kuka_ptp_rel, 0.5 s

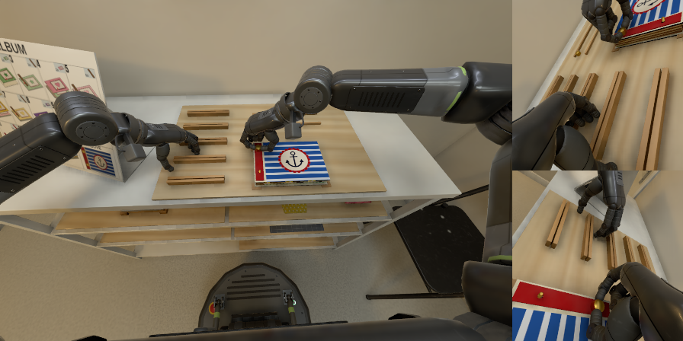R joints 114 36 -107 106 104 -42 -5, 477 -31 893, 0 1 -100, 34 94 1, 4, tips 16 33 107, 19 59 109, 7 45 63, -10 43 56, -22 42 51. L joints 75 62 -61 120 78 -66 10, 460 187 883, 1 0 -100, -70 71 -1, 69, tips 15 -5 124, 21 -89 125, 5 -89 125, -13 -89 122, -27 -92 108. Torso joints 198. Base. Head -3 47. Camera 140 -4 1271, 57 -4 -82, -5 -100 1

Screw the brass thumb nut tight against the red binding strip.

R: PTP_REL {A1 7.82, A2 -2.95, A3 -6.76, A4 9.68, A5 -29.61, A6 -3.27, A7 56.86}
R: GRIP(0.0)
L: PTP_REL {A1 0.40, A2 0.05, A3 0.23, A4 0.19, A5 0.26, A6 -0.34, A7 0.14}
L: GRIP(68.8)
SET_torso({t1 -2.3})
